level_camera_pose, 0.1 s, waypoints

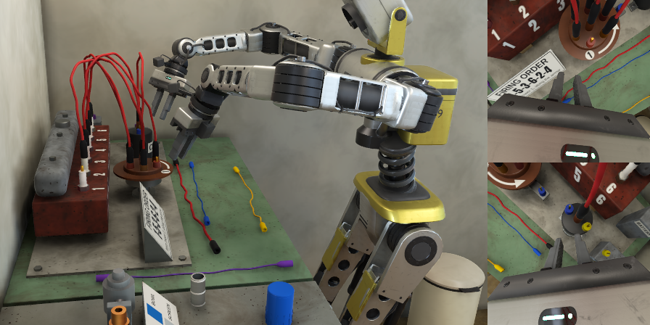R -232 454 1583, -32 87 -37, -91 -18 38, 23. L -137 452 1243, -43 89 11, 55 17 82, 19. Base. Camera 608, 2 35 94, 100 -4 0
R442613646468587463409482538023 L466613561457589511555517582019 B500500500

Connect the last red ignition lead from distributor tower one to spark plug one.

R447621645479598496403480516023 L476619544481598493572519566019
